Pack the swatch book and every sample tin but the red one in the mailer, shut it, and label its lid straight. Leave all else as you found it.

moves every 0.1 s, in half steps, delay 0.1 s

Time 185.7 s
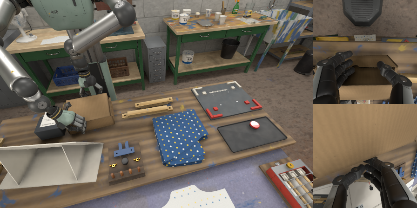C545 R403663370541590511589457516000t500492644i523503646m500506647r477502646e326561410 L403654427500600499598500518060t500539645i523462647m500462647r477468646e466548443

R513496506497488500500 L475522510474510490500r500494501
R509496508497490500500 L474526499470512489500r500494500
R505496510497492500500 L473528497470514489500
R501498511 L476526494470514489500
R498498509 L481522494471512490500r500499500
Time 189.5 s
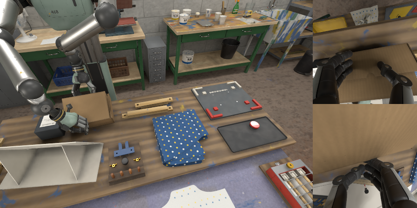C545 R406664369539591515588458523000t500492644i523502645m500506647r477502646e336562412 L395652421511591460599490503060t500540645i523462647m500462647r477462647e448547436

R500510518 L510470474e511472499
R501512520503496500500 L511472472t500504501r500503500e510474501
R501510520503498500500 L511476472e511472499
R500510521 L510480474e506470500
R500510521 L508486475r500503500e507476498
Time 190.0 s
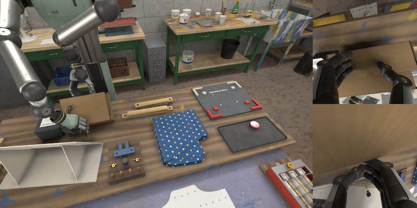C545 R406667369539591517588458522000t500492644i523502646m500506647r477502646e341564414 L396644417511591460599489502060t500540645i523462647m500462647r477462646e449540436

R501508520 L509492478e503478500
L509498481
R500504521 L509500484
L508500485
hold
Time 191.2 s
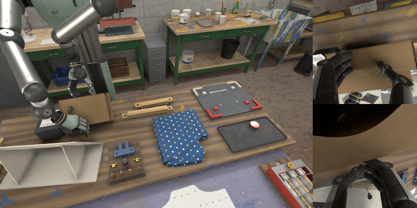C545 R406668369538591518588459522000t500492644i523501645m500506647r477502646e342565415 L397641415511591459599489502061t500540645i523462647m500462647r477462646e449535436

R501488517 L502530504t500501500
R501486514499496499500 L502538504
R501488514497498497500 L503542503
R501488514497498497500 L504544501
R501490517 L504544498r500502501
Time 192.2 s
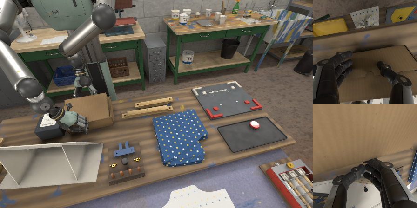C545 R406663369540591513588458524000t500492644i523501645m500506647r477502646e332561411 L395660422511591460599490503059t500539645i523462647m500462647r477461648e444549436

R500500516499498499500 L505516488
R500500516499498499500 L505510488r500504499
L505506491
L505506491
R502502507 L504504498t500503501
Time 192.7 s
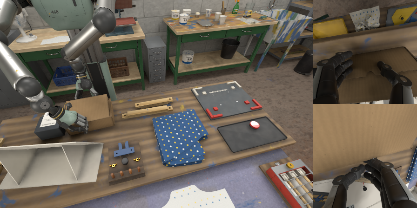C545 R406662370541591512587458525000t500492644i523502645m500506647r477502646e330561410 L395664422511591460599489503060t500539645i523462647m500462647r477462647e444552436

R504494498 L502500507
R503474497 L498494517
R496452499 L493482526t500501500r500501500
R491446508 L493470529503500500500t500499500r500498500
R487450518 L500460527506496502500t500498499e508472497
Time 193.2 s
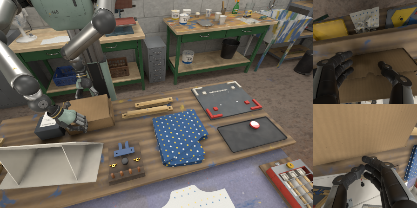C545 R407657368540591513587458526000t500492644i523502646m500506647r477502646e330558409 L395663424511591459599489503062t500542646i523462647m500462647r477464647e443553436

R485464535e455474490 L514458523513490506500
R486476549 L527460521522484509500
R489482549 L535462521526480510500
R491486540 L538464523529480512500
R496492523 L540464522529480512500
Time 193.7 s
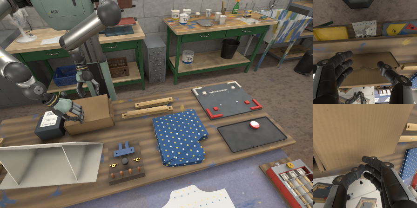C545 R403648377540591512587458526000t500492644i523502646m500506647r477502646e316552407 L399652431509596474599494513060t500540645i523462647m500462647r477463647e453544437

R499498510 L538464520529480512500
L531470517526482510500
L523478513519486506500
L512488508510494504500
hold
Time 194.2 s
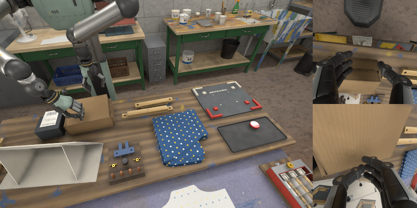C545 R402647380540591513587458526000t500492644i523502646m500506647r477502646e313552407 L407645436502600497596499528060t500540645i523462647m500462647r477463647e471539444

hold
R494498519 L499500501
R488496538499502501500
R483496549499504501500
R482496553499506499500
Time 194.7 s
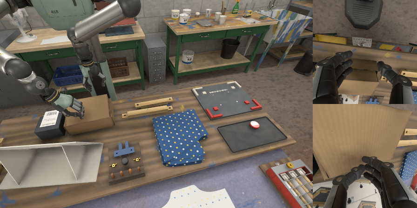C545 R401647384540591512587458526000t500492644i523502646m500506647r477502646e310552407 L408644436500600500596500529060t500540645i523462647m500462647r477463647e472539445

R483502552
R488508543500502500500
R495514527
R497520516
R498522511
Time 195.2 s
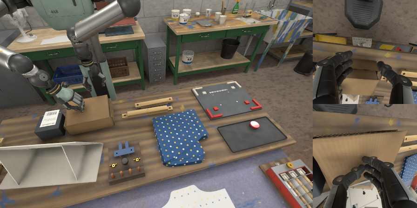C545 R397648394541591510588458523000t500492644i523502646m500506647r477502646e301555408 L408644436500600500596500529060t500540645i523462647m500462647r477463647e472539445

R499518507t500505498i500498499m500494497r500498499
R498512506t500508497i500497499m500492497r500497499
R499504504m500493497
hold
Rt500505498
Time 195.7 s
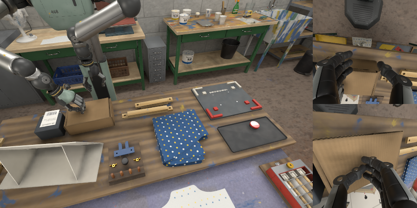C545 R397652396541591510588458523000t500494643i523501645m500507648r477500645e301557409 L408644436500600500596500529060t500540645i523462647m500462647r477463647e472539445

R500502503
R500508503t500499500i500503501m500495498r500503501
R500514503
R500516503m500495498
R500514503t500499500
Rt500501500i500499500m500494498r500499500
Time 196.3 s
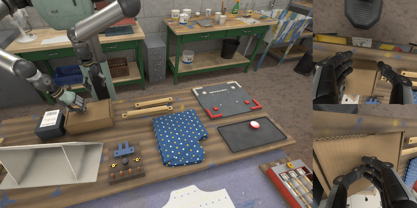C545 R397655396541591510588458523000t500494643i523502645m500508648r477502645e302558409 L408644436500600500596500529060t500540645i523462647m500462647r477463647e472539445

Rt500503499i500497499m500492497r500498499
Rm500493497
Rm500492497
R501504501i500499500 L501498499t500498500i500502500m500502500r500502500
R500490503t500496501i500506501m500498498r500505501e503490497 L509496484499500504500t500495500i500505500m500505500r500505500
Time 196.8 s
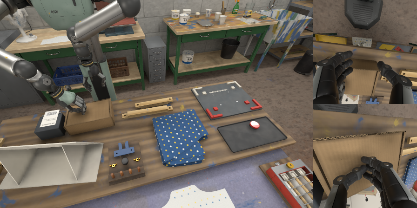C545 R397655396541591510588458523000t500496642i523500645m500508648r477501645e302558409 L408644436500600500596499529060t500540645i523462647m500462647r477463647e472539445

R495474506500504500500t500486503i500517502m500509499r500515502e490482496 L516494464498502509500t500491500i500509500m500509500r500509500
R478456515498516493500t500480502i500523501m500516499r500519501 L526490438495502514500t500489500i500511500m500511500r500511500
R455446532498530487500t500482502i500520501m500516500r500520501 L533488414493504520500t500488500i500512500m500512500r500512500e549494533
R428454551496544483500m500511500 L536486399492504525500t500488500i500512500m500512500r500512500e549494535
R413464565496556478500 L539484390493504526500t500488500i500512500m500512500r500512500e536502526
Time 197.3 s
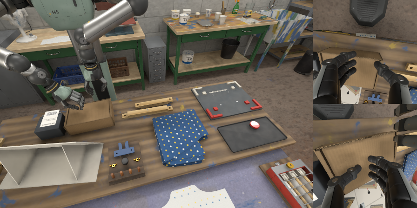C545 R392647399545589504588454513023t500480645i523519646m500520647r477518646e290555411 L414643422490599497596510528039t500530645i523473647m500473647r477474647e481537451

R406474569496562475500t500497500 L538484394494504524500t500488500i500512500m500512500r500512500e519504517
R409478566493562475500 L534486407493504523500t500489500i500506500m500506500r500505500e510508506
R421486559493554478500 L527490436494502516500t500495500i500506500m500506500r500505500e503504503
R432492552492548482500 L516494464495502509500t500499500i500502500m500502500r500501500e497502497
R439498548492544485500 L510498480498502506500t500493497i500506498m500506498r500506498e496506496
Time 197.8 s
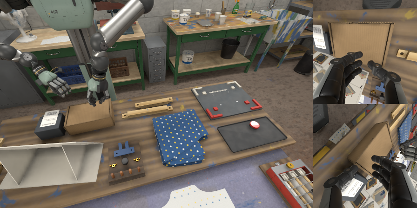C545 R368640415557577471571436471034t500474645i523525647m500525647r477525647e253558435 L423639396469595493592532524011t500515645i523486647m500486647r477486647e486537455

R445502544489538488500 L506498490t500498500i500501500m500501500r500502500
R449506540488536489500e474542568 Lt500495498i500503499m500503499r500503499
R450508536490534491500e487556566 Lt500490496i500506498m500505498r500505498
R450510536488534492500e501566559 L500500503t500501501i500499500m500499500r500499500
R450514538487536491500e513576554 Li500498501r500498501
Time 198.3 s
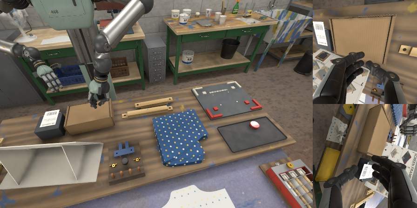C545 R354639425551568448551427454034t500473645i523525647m500525647r477525647e242567455 L424639393467594492591534522003t500511644i523490646m500490646r477490646e486538455

R449518540485538492500
R449518540484538494500
R453516538486536495500
R458514535488532495500e517554580
R462514533488530495500e506540607
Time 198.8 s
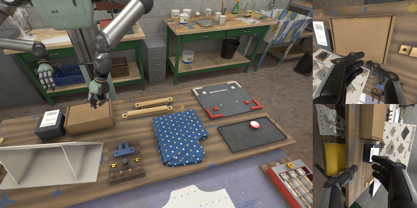C545 R338643434534557425525418448034t500473645i523525647m500525647r477525647e246585470 L424639393467594492591534522005t500512645i523490647m500489646r477489647e486538455

R465512530488526495500e508528606
R469510526490522496500e508518587
R480506517494516498500e508510558
hold
R500500503
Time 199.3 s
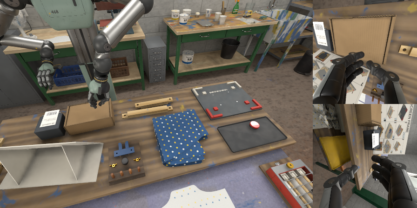C545 R328646441518550415510413451034t500473645i523525647m500525647r477525647e247591494 L424639393467594492591534522006t500512645i523490647m500489646r477489647e486538455

hold
hold
B497504500
R500498503 B488515500
R502498504499500501500 B479526499
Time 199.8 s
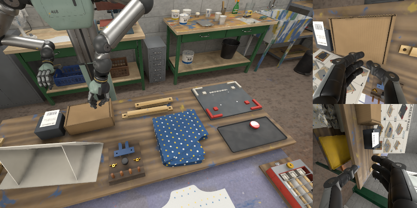C545 R328646441518550415510413451034t500473645i523525647m500525647r477525647e248591495 L424639393467594492591534522006t500512645i523490647m500489646r477489647e486538455

R509494511 B473532498
B475530499
B482522499
hold
hold
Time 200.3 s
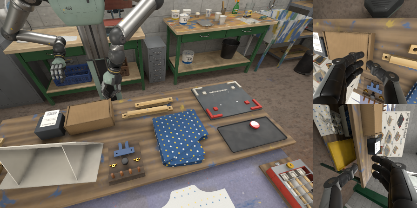C545 R340645457517549415510413452034t500473645i523525647m500525647r477525647e259591511 L436638409466594491591535522006t500512645i523490647m500489646r477489647e498538470

hold
hold
hold
hold
hold
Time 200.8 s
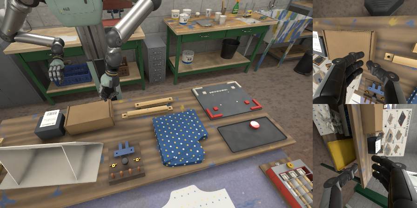C545 R338647455517550415510413451034t500473645i523525647m500525647r477525647e259591511 L434640406467594493592534522006t500512645i523490647m500489646r477489647e497538469

hold
hold
hold
R502502486e501500501
R510502471e503502505
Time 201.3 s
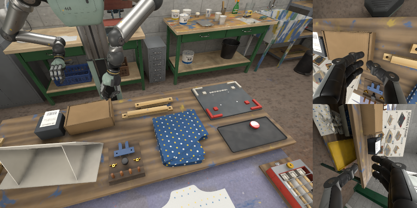C545 R340646456517550415510413451034t500473645i523525647m500525647r477525647e259591511 L435639408467594492591534522006t500512645i523490647m500489646r477489647e497538470

R517506445e506508505
R521510422e510514501
R521512404e514518478
R521512398e516518452
R521510401e517518445
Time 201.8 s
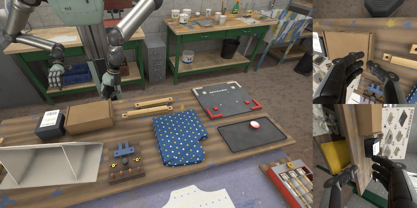C545 R344649438517550415510413451034t500473645i523525647m500525647r477525647e262594510 L435639408467594492591534522006t500512645i523490647m500489646r477489647e497538470

R519508415
R514506443501498499500
R509502465
R503500484
hold
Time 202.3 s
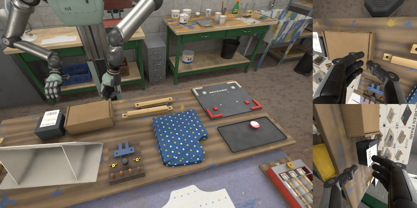C545 R349651418518550415510413451034t500473645i523525647m500525647r477525647e266598499 L435639408467594492591534522006t500512645i523490647m500489646r477489647e497538470

hold
hold
R501498501
hold
R503498503
R503498503
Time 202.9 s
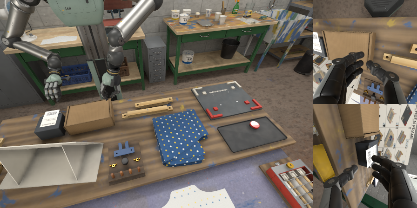C545 R349651417518550415510413451034t500473645i523525647m500525647r477525647e266598499 L435639408467594492591534522006t500512645i523490647m500489646r477489647e497538470

hold
hold
R498506487497500500500t500504500i500497500m500496500r500496500
R496516475494498500500t500502500i500499500m500499500r500499500
R495524463493498499500t500506498i500497499m500497499r500497499
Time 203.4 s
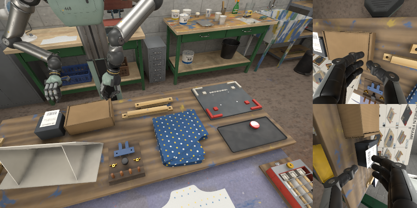C545 R349652415518549414510413452031t500475645i523524647m500524647r477524647e266598499 L435639408467594492591534522006t500512645i523490647m500489646r477489647e497538470

R495526461493496499500t500502500i500498500m500498500r500497500
R498520460494496498500t500503500i500499500r500498500
R501512463496498499500t500506498i500497499m500497499r500497499
R505506467496500499500t500501500i500498500m500498500r500498500
R505502470t500503500r500498500
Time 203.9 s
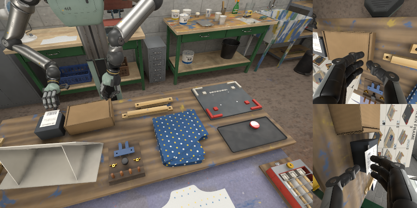C545 R349658404520544412510410458023t500480644i523521646m500520646r477521646e268599494 L435639408467594492591534522006t500512645i523490647m500489646r477489647e497538470

R507500474t500498501i500501501m500500501r500500501
R506500478i500500501
R502500489e503500484
R500498497i500499500
hold
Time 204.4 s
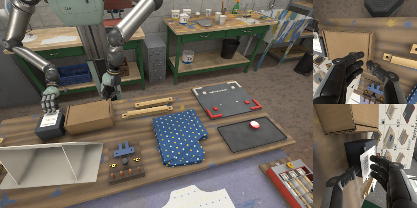C545 R350659398520543412510410458024t500479645i523521647m500520647r477520647e270600491 L435639408467594492591534522006t500512645i523490647m500489646r477489647e497538470

hold
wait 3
R499498504497500500500
hold
R500500503500500500500
hold
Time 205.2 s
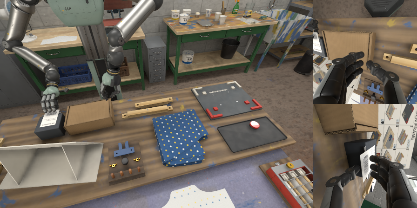C545 R350658398520542412510409459024t500479645i523520647m500520647r477520647e270600491 L435639408467594492591534522006t500512645i523490647m500489646r477489647e497538470

Rt500505501i500496500m500496500r500496500
Rt500507500m500492497
Rt500508499i500496500r500496500
Rt500509499i500495500m500492498r500495500
Rt500509498m500493497
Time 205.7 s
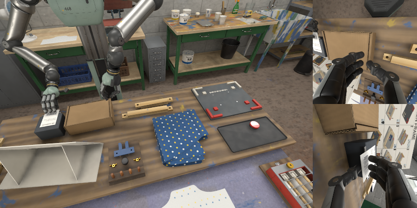C545 R350659398520542412510409459013t500484645i523517647m500514645r477517647e270600491 L435639408467594492591534522006t500512645i523490647m500489646r477489647e497538470

Rt500509498m500493497
Rm500493497
Rt500505499m500494498
Rt500507498m500494497
Rt500509498
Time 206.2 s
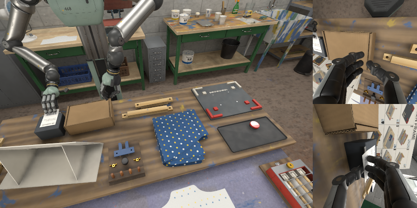C545 R350659398520542412510409459000t500492643i523513647m500508643r477513647e270600491 L435639408467594492591534522006t500512645i523490647m500489646r477489647e497538470

Rt500509497
Rt500509497
Rt500508496
hold
hold
